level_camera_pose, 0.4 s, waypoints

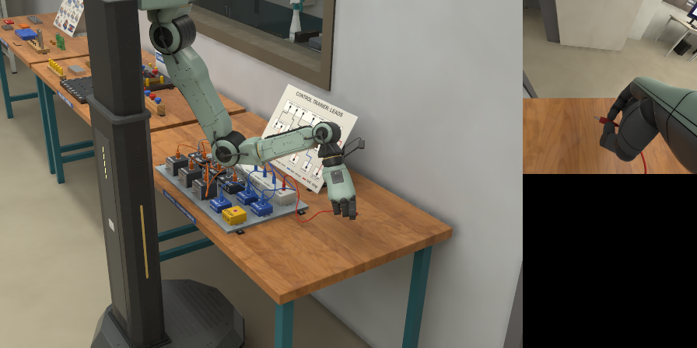R 281 982 1719, 24 96 14, 3 14 -99, 0, tips 23 42 129, 25 66 131, 8 54 76, -13 51 67. Base. Camera 1078, 0 44 90, 100 -1 0
R570746680524596514503514401000t500500500i500500500m500500500r500500500 B500500500

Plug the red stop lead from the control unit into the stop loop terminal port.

R570745681520596520512518402000t501508497i502492496r500499501
